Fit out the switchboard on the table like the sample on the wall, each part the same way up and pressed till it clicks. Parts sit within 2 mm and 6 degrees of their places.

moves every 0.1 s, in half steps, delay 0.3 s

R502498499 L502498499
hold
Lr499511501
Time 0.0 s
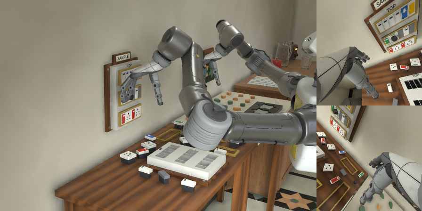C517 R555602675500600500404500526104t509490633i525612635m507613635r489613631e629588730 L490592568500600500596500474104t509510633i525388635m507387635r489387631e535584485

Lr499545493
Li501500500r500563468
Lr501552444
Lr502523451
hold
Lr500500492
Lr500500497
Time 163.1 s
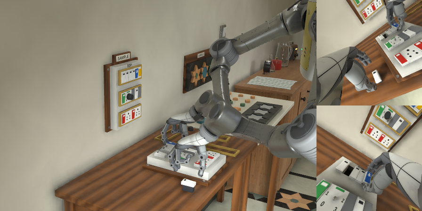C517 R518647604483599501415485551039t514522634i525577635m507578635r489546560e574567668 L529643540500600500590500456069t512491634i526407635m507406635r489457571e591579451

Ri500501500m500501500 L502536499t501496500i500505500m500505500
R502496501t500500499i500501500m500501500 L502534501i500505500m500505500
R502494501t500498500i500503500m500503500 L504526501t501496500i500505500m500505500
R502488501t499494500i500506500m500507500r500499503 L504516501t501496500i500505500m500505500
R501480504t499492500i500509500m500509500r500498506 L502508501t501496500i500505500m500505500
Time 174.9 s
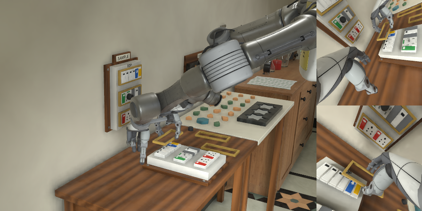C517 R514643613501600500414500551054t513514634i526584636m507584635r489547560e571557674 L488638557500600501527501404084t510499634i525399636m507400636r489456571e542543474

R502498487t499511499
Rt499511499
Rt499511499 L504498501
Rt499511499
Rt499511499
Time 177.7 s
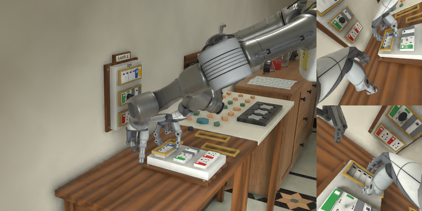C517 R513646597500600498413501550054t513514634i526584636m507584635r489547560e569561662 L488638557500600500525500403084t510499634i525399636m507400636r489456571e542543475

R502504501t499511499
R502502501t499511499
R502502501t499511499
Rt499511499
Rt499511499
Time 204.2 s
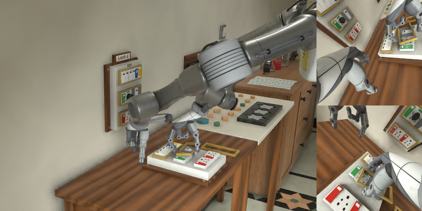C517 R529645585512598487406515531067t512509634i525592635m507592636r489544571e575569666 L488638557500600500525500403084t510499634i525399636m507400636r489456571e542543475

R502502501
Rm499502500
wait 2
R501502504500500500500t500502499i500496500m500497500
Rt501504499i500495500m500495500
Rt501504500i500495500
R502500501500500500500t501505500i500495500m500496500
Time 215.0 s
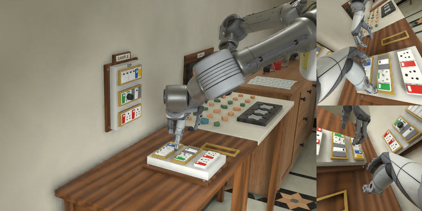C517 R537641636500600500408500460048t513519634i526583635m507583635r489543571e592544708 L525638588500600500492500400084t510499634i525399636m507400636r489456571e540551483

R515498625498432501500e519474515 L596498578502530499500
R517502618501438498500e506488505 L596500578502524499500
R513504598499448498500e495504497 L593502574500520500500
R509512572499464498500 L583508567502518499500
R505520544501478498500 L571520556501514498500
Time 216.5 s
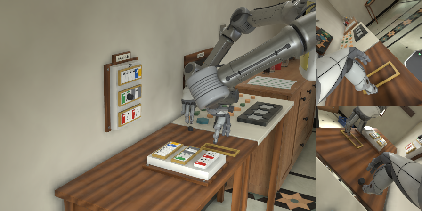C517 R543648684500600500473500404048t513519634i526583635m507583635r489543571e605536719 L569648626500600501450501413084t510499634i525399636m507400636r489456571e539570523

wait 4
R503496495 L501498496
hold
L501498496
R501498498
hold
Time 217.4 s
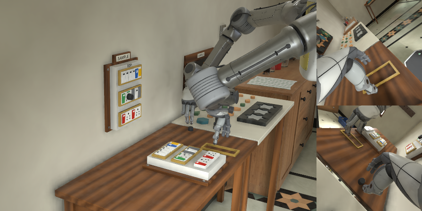C517 R543648683500600500473500404048t513519634i526583635m507583635r489543571e605536719 L569649626500600501450501413084t510499634i525399636m507400636r489456571e539570523

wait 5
L501500498t500502500i500499500
L503508497t500498500i500503500m500504500
L503518495502500499500i500504500m500505500
L503530495
L501536498t500497500i500504500m500505500
L502532499i500504500m500505500
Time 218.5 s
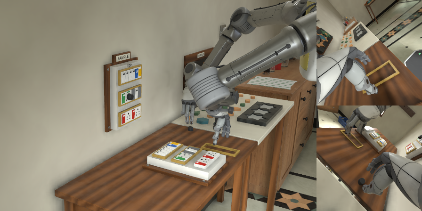C517 R543648683500600500473500404048t513519634i526583635m507583635r489543571e605536719 L569649626500600501450501413084t510500634i525399636m507400636r489456571e540571523

L501526498t500497500i500504500m500505500
L501518496t500497500i500504500m500505500
L501508498i500504500m500505500
Lt501497500i500504500m500505500
L501500498i500504500m500506500
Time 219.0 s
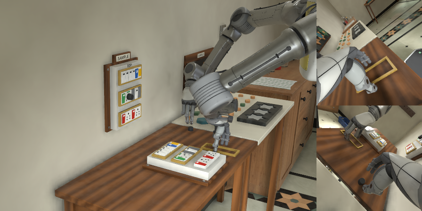C517 R543648683500600500473500404048t513519634i526583635m507583635r489543571e605536719 L569659625501600501450501413071t511495634i525407636m507409636r489456571e543575524

Lt501497500i500505500m500506500
Lt501496500i500505500m500506500
Li500505500m500506500
Lt501495500i500505500m500506500
Lt500500499i500505500m500501500
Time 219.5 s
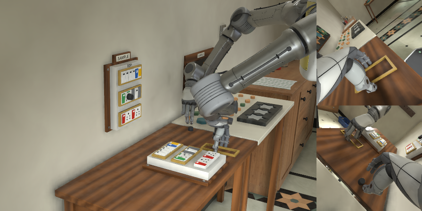C517 R543648683500600500473500404048t513519634i526583635m507583635r489543571e605536719 L569659625501600501450501413062t511493634i525413636m507417636r489456571e543575524

Li500506500m500500499
L501498498i500506500
L501492498t501494500i500501499m500503499
L501486498t501489500i500502499m500505499r500500498
L501480498t501486500i499504499m500506499r500500497
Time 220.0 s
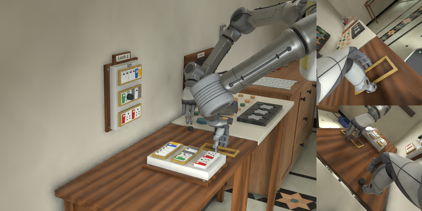C517 R543648683500600500473500404048t513519634i526583635m507583635r489543571e605536719 L569659625501600502450502414057t512493633i525420636m507420636r489456571e543575524

L501480498t501487500r500500497
L503484497t501488500i499506499m499507499r500500497
L503490497t501488500r500500497
Lt501488500r500500497
Lt501488499m500507498r500500497
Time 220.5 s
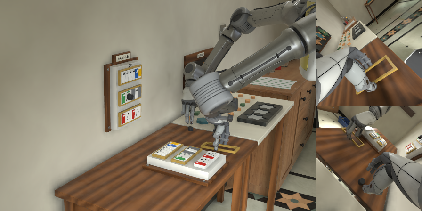C517 R543648683500600500473500404048t513519634i526583635m507583635r489543571e605536719 L569656625501600502450502413054t512490634i525420635m507420635r489456569e542574523

Lt501488499r500499497
L502498499500498500500t500488499r500499497
L502492499500492500500t500488499r500499497
L501484498500484500500t500488499r500499498
L503470497501468502500t500487499
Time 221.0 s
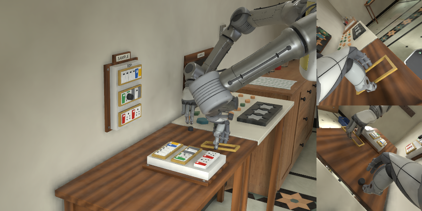C517 R543648683500600500473500404048t513519634i526583635m507583635r489543571e605536719 L569655625501600501450502413054t512491634i525421635m507421636r489456564e541573523

L503458497501450504500t500487500r500499499
L503454497501436504500t500487500
L501456496501426504500t500488500
L496468487501422504500t500487499
L489480472501420504500t500487499
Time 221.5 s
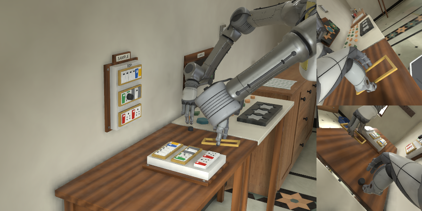C517 R543648683500600500473500404048t513519634i526583635m507583635r489543571e605536719 L570649625500600501472501404054t512491634i525421635m507421636r489454561e548582516

L479492446500420506500t500487499
L469498424498422507500t500488499e586546466
L460500401497426505500t500488499e572530455
L453500391497430503500t500488499e564520448
L451500385497444503500t500487499e549508439
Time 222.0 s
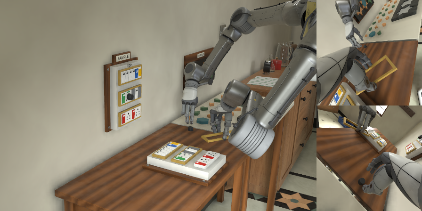C517 R543648684500600500473500404048t513519634i526583635m507583635r489543571e605536719 L567642619497600500541502409054t512491634i525421635m507421636r489454560e573603508

L452500387497460503500t500487499e531492430
L457500398497478503500t500488500e513480425
L463500413499490502500t500488500e503472428
L473500439t499488500
L485500463t499487499
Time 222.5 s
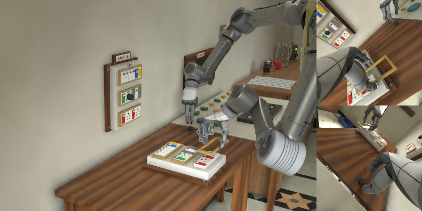C517 R543648683500600500473500404048t513519634i526583635m507583635r489543571e604536719 L554642591496600497583502445054t512491634i525421635m507421636r489454560e588607492

L494498481498500501500t499487499
L500498494t499487499
Lt499487499
Lt499487499
Lt499487499
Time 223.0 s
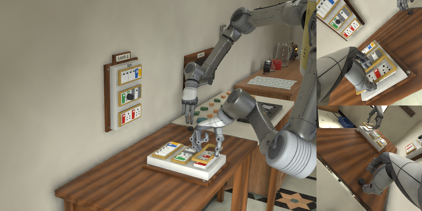C517 R543648683500600500473500404048t513519634i526583635m507583635r489543571e604536719 L548642577495600496586502449054t512491634i525421635m507421636r489454560e589602480

Lt499487499
Lt499487499
Lt499488500
Lt499488500
Lt499487500
L501502498t499487499
L502504499498500501500t499487499
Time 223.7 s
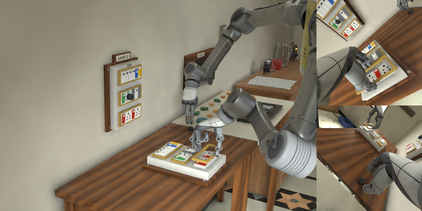C517 R543648683500600500473500404048t513519634i526583635m507583635r489543571e604536719 L548642577495600495586502449054t512491634i525421635m507421635r489454560e589602480

L502506499t499487499
L502510499t499487499
L501512498t499487499
L501510498t499487499
L501508498t498487499i500505500
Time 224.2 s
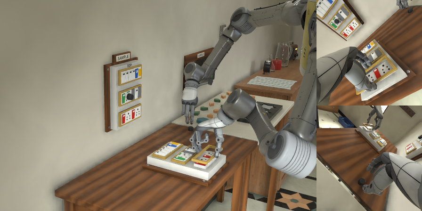C517 R543648683500600500473500404048t513519634i526583635m507583635r489543571e604536719 L548643577495600495586502449054t512491634i525421635m507421635r489454560e589602480

L501506498t498487499
L501506498t498488499
L501506498t498488499
L501506498t498488499
L501506498t498488499
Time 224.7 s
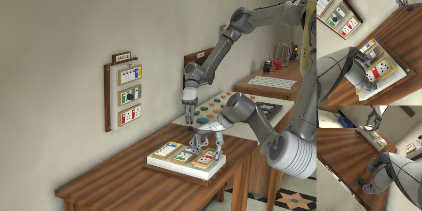C517 R543648683500600500473500404048t513519634i526583635m507583635r489543571e604536719 L548646577495600495586502449054t512491634i526421636m507421636r489454560e590603480

L501504498t498488499
L501502498t498488499
Lt498488499
L502500499t498488499
Lt498488499
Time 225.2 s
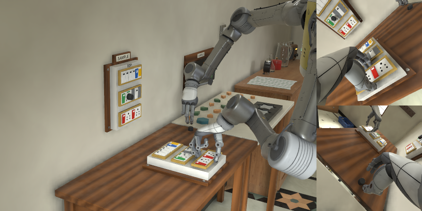C517 R543648683500600500473500404048t513519634i526583635m507583635r489543571e604536719 L548648577495600495586502449054t512491634i526421636m507421636r489454560e591603480

Lt498488499
Lt498490499i500504499m500506498
Lt499496500i500502500m500502500
L503496497t500501500i500499500m500499500
hold
L501496498t500501500i500499500m500499500
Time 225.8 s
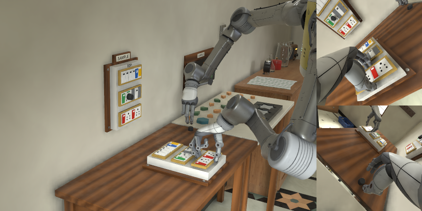C517 R543648683500600500473500404048t513519634i526583635m507583635r489543571e604536719 L548648577495600495586502449054t512491634i526421636m507421635r489454560e591603480

Lt500501500i500499500
L501496498t500503500i500497500m500498500
L501492498t499504500i500494500m500494500r500501503
L501488498t500501500i500492499m500491499r500501506
L502488499t500498500r500501506
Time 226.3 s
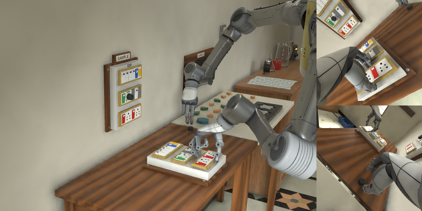C517 R543648683500600500473500404048t513519634i526583635m507583635r489543571e604536719 L548647577495600495586502449057t512492634i526419636m507419636r489454560e591603480

L502488499t501496500r500501506
Lt501496500m500499500r500501505
Lt501496500r500501504
hold
hold
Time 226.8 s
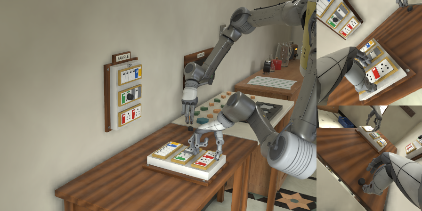C517 R543648683500600500473500404048t513519634i526583635m507583635r489543571e604536719 L548645577495600495586502449066t512492634i526410635m507410635r489456568e591603480

R501506498t500502500i500499500m500499500 L501498498501500498500t500498500i500502500m500501500
R499518498t501505500i500495500m500495500 L503500497503498497500t501495500i500505500m500505500
R499530498 L503500497503498497500t501492500i500506500m500508500
R501536498t501504500i500495500m500495500 Lt501495500i500505500m500505500
R503532497t501503500i500495500m500495500 Lt501496500i500505500m500505500
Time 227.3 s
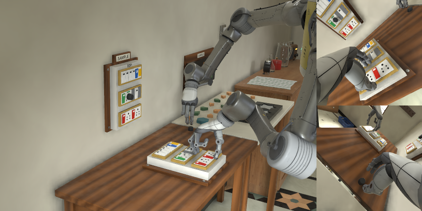C517 R543650683500600500473500404046t514520634i526582635m507582635r489543571e604537719 L548645577496600495586501449062t512488634i526411635m507410635r489456571e590603480

R504526499t500503500i500495500m500495500 Lt500497500i500504500m500504500
R501516498t500503500i500495500m500495500 L503498497502500499500t501497500
R501508498t501503500i500495500m500495500 L505500496505500496500m500501500
Rt501503500i500495500m500495500 L505502496505500496500t501488498i499506499m500505498r500500498
Rt501504500i500495500m500495500 L503502495505498496500t500499500i500501500m500500501r500500501
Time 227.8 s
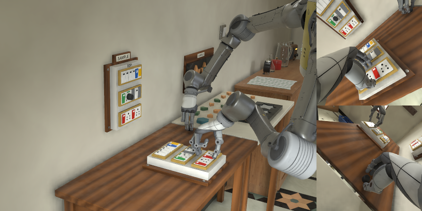C517 R543658683500600500473500404032t515526634i526574635m507574635r489543571e603544716 L548645577497600496586501449045t513481634i526419635m507420635r489456571e591603480

Ri500495500m500495500 L501506498t500493500i499504500m500504500r500500499e496496495
Rt501504500i500495500m500495500 L501514498t499505501i500497501m500497501r500500501
Rt500499500i500499500m500495500 L501524498m500498500
Rm500495500 L503532497
R499496498t501507499i499495499m500498499 L503532497t499505501i501495501m500497501
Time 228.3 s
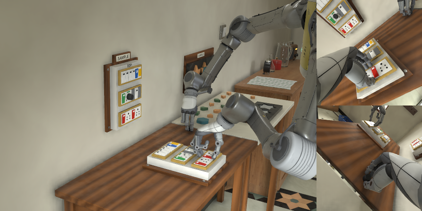C517 R542659683500600500473500404020t515530634i526567636m507566635r489543571e603545716 L549646577500600500587500450035t515474633i525423635m507423635r489456570e592602478

R498494499t502520495i498490497m500494496r500501497 L503528497t499505502m500497501
R498488499t502521494r500500497 L503514497t499506502i501494501m500496501
R500482500t502521493i498489496m499492496r500500497 L503496497t499507502i501493501
R502478499t502522493i498488496m499491496r500500497 L503486497t498508501i501493501
R503480497t502521493i498487495r500500497 L503478497i500499500
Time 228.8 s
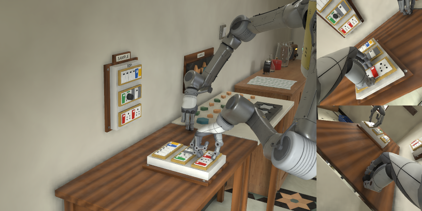C517 R543658683500600500473500404017t515531634i525565636m507563635r489544569e603545716 L549647577500600500587500450036t515474633i525424635m507422635r489456571e592602478

R503486497t502521493r500500497 L505482496t500499500i500502500m500501500
Rt502521493m500490495r500501497 Lt501497500i500503500m500502500
Rt502522493r500501497
Rt502523492i498487495r500501497
Rt502524492
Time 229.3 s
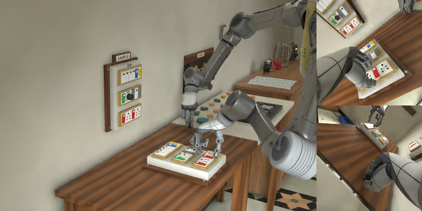C517 R542654683500600500473500404016t516532634i526565636m507563635r489544565e604541717 L549643577500600500587500450046t513481635i526419636m507419635r489456571e591602478

Rt502524492i497487495r500501498
R502494491t502523492 L498494494500504500500t500502500i500497500m500497500
R501488481500502500500t502524492r500502499 L493490485500508500500t499506500i500494500m500493500
R494478460500506500500t502524492 L483484465500516500500t499509500i500491500m500490500e472458454
R491464436501510502500t502523492 L475476443500526500500t498511500i500489500m500490500e461430426
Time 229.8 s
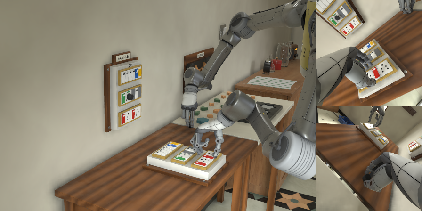C517 R542654683500600500473500404016t516532634i526565635m507563635r489545561e604541717 L549643577500600500587500450043t514479635i526420636m507420635r489456571e592602478

R488454410501514502500t502523492 L462476424502538499500t498511499i500489500m500490500
R486452391500518500500t502525491i497486495m499489495 L455484407502550499500t498511499i500489500m500489500
R485462381500522500500t503528490i497484494m499487494 L450490396500558500500t499509500i500491500m500491500
R485474379500526500500t503529489i497483494 L448494395500558500500t499505500
R485486381498530501500t503529489 L450496402501552498500
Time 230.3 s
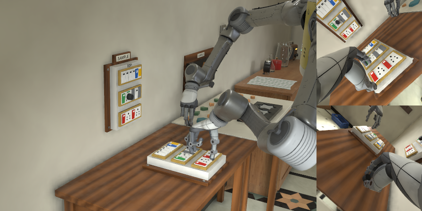C517 R540646667500600500465500406016t516532634i526565635m507563635r489547560e602536717 L542639563500600500572500430071t511493634i526405636m507405636r489456571e584588463

R486494383498534501500t503529489m499487493 L456496415501544498500
R485498381498536501500t503529489i497483493 L466496435502532499500
R485498381501536502500t503529489 L479496458500520500500
R485498379501534502500t503529489 L489498476500510500500
R485498379501532502500t503529489 L497498490
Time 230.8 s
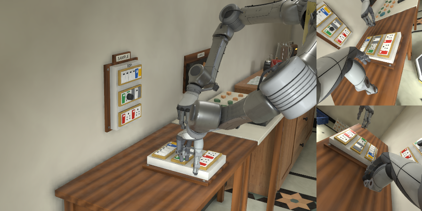C517 R535642635501600500441501420016t516532634i526565636m507563635r489547560e589533708 L529638538500600500532500405085t510499634i526398636m507398636r489456571e572549445

R485498381499528502500t503529489e445532414
R485498381499524502500t503529489
R486498389501520502500t503529489
R488498403501516502500t503529489
R491498428501512502500t503529489e475518432
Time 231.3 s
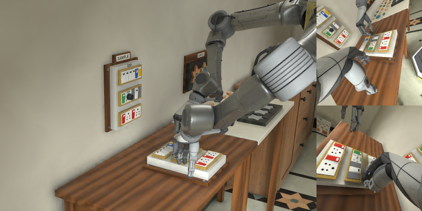C517 R530642602500600500420500440015t516532634i526564635m508563635r489547560e574539689 L527638534500600501525501403085t510499634i526398636m507398636r489456571e568539445

R496498453501508502500t503529489e484510453
R499498475t503529489e493506475
R502498491498500501500t503529489e497504490
R502498499498500501500t503529489m498488494
Rt503529489
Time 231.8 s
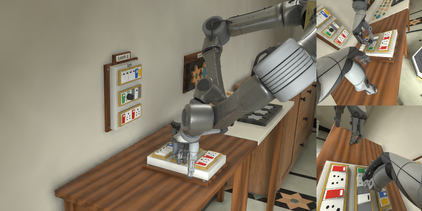C517 R528642582500600501413501451015t516532634i527565636m508563635r489547560e565544669 L527638534500600500525500403085t510499634i526398636m507398636r489456571e568540446

Rt503529489
R502498501t503529489i496483493m500489495
Rt503529489
R502498506t503529489 L503498503
Rt503529489i497482493
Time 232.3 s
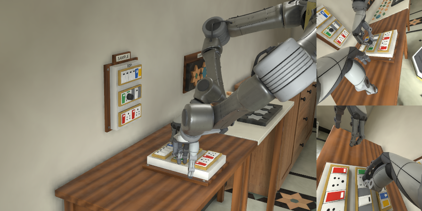C517 R527642581500600500413500451015t516533634i526565636m506562634r489547560e565545668 L527638534500600500525500403085t510499634i526398636m507398636r489456571e568540445

Rt503529489
Rt503529489
Rt503529489
Rt503529489
R503500503t503529489
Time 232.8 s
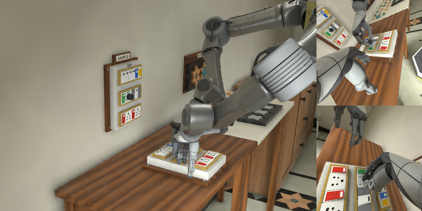C517 R527642582500600500413500451015t516533634i527565636m506562634r489547560e565545669 L527638534500600500525500403085t510499634i526398636m507398636r489456571e568540446

R504502505500502500500t503529489m500490495
R503504503t503529489
R504506501t503529489
R504506501t503529489
R502506501t503529489
R501506502t503529489
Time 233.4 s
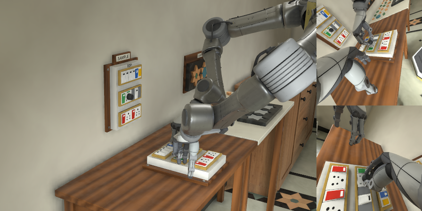C517 R527643582500600500413500451015t516533634i527565636m507562634r489547560e565545669 L527638534500600500525500403085t510499634i526398636m507398636r489456571e568540446

R502508501t503529489
R502508501t503529489
R502504501t503529489
R502504501t503529489
Rt503529489
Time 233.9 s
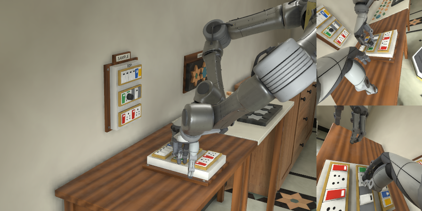C517 R528645582500600500413500451015t516532634i527565636m507562634r489547560e566548669 L527638534500600500525500403085t510499634i526398636m507398636r489456571e568540446

Rt503529489m499490496
Rt503529489
R502502501t502523492i496486495m500493497
Rt501508498i499495499m500498499
R502500501t500499500i501500500m501500500
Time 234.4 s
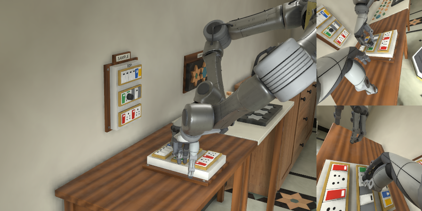C517 R528645582500600500413500451015t516532634i527564635m506562634r489547560e566548669 L527638534500600500525500403085t510499634i526398636m507398636r489456571e568540446

Ri501501500m500501500
R503498503m500501500
Rt500500499i499501500m500502500
R502496501t500498500i499503500m500503500 L505498503
R502490501t499494500i499509499m500510500r500498503
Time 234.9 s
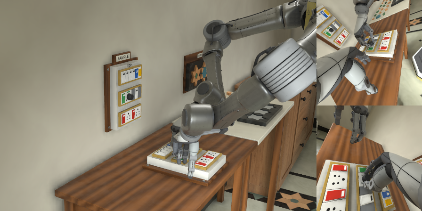C517 R527645582500600500413500451019t515530634i528566636m507563635r489547560e566548669 L527638534500600500525500403085t510499634i526398636m507398636r489456571e568540446

R502482501t499492500i499512499m500513500r500497507
R500474500499500502500t498491500i499512500m500513501r500497507e494480500
R495468497497500505500m500509500r500499506
R484472490491500513500t500498500m500504500r500500504
R475484485487498520500r500500503
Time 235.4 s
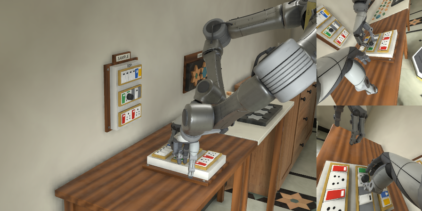C517 R528643582500600500413500451036t514523634i526577635m507575635r489544565e566547669 L527638534500600500525500403085t510499634i526398636m507398636r489456571e568540446

R477496486489498520500
R485506492494500514500
R494516495496500507500r500500501
R500526500
R504524501
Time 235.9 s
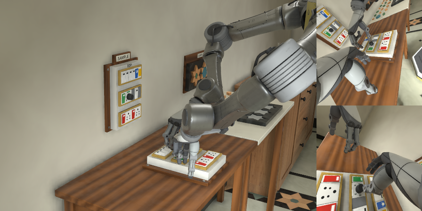C517 R522638579487599493414485451045t514520634i526582636m507581635r489544571e568550672 L527638534500600500525500403085t510499634i526398636m507398636r489456571e568540446

R502528501t500500501e506522492
R500528500e506520492
R500524500t499498502
R500512500t499497502
R500496500
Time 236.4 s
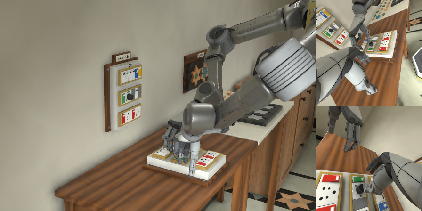C517 R521641578486599492414484451043t514522633i526582636m507581635r489544571e569554671 L528638534500600500525500403085t510499634i526398636m507398636r489456571e568540446

R502486499
R504480501t500498501
R507482502t500501500
Rt500501499
hold
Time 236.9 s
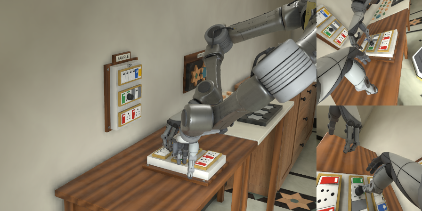C517 R521639578486599492414484451046t513519635i526582636m507581635r489544571e569553671 L526638534500600500525500403085t510499634i526398636m507398636r489456571e568540446

hold
hold
hold
R508498514t499497500i500504500m500504501
R517498528501500498500t499493500i500507500m500508501e504490520
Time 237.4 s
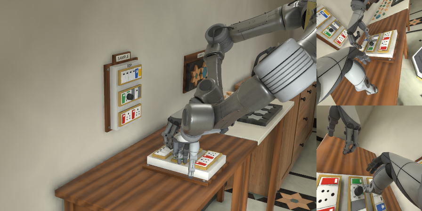C517 R521638578485598492414483451045t514520634i526582636m507581635r489544571e569552672 L527638534500600500525500403085t510499634i526398636m507398636r489456571e568540446

R528498550t498490500i500510500m500510500e512482538
R538498572503500495500t498489500i500510500m500511500
R549498594504500493500t498489500i500511500m500511500
R555500607505500490500t498490500i500510500m500510500e539468582
R557500612505500488500e541458580
